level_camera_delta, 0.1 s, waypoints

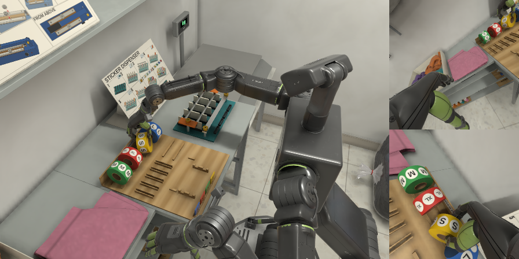R -222 921 948, 17 98 0, -98 17 1, 41, tips 15 20 124, 23 76 125, 6 76 125, -10 40 64, -21 39 58. L -49 773 378, 1 100 0, 95 -1 -31, 96, tips 15 12 123, 21 -106 124, 4 -106 125, -13 -107 122, -28 -104 102. Base. Camera 1792, 0 68 73, 100 0 0

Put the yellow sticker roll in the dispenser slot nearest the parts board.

R500498500499500501485t501518497i499490499m500489498r500500497l501500498 L500500500500500501500 B500500501
